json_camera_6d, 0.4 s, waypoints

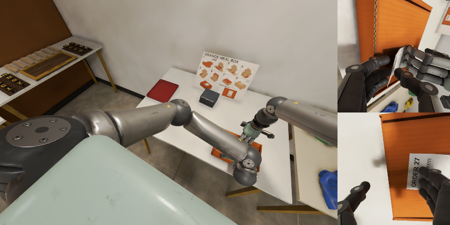R 442 143 749, 4 54 84, -49 74 -45, 92, tips 0 -55 145, 23 54 146, 0 55 146, -23 57 146. L 380 226 664, 45 1 89, 28 -95 -13, 5, tips 0 10 143, 23 -16 146, 0 -13 143, -23 -17 146. Base. Head 32 53. Camera 786, 0 -60 -80
{"right": {"position": [0.442, 0.143, 0.749], "rotation": [0.871, 0.391, -0.298, -0.490, 0.744, -0.455], "gripper": 0.092, "thumb": [0.000, -0.055, 0.145], "index": [0.023, 0.054, 0.146], "middle": [0.000, 0.055, 0.146], "ring": [-0.023, 0.057, 0.146]}, "left": {"position": [0.380, 0.226, 0.664], "rotation": [-0.845, -0.309, 0.436, 0.281, -0.951, -0.129], "gripper": 0.005, "thumb": [0.000, 0.010, 0.143], "index": [0.023, -0.016, 0.146], "middle": [0.000, -0.013, 0.143], "ring": [-0.023, -0.017, 0.146]}, "base": [0.000, 0.000, 0.000], "head": [0.551, 0.919]}

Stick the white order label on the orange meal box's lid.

{"right": {"position": [0.442, 0.146, 0.754], "rotation": [0.871, 0.395, -0.291, -0.489, 0.752, -0.442], "gripper": 0.088, "thumb": [0.000, -0.054, 0.145], "index": [0.023, 0.053, 0.147], "middle": [0.000, 0.052, 0.146], "ring": [-0.023, 0.052, 0.147]}, "left": {"position": [0.376, 0.229, 0.662], "rotation": [-0.844, -0.293, 0.449, 0.274, -0.956, -0.110], "gripper": 0.017, "thumb": [0.000, 0.018, 0.144], "index": [0.023, -0.017, 0.146], "middle": [0.000, -0.017, 0.146], "ring": [-0.023, -0.017, 0.147]}, "base": [0.000, 0.000, 0.000], "head": [0.550, 0.919]}
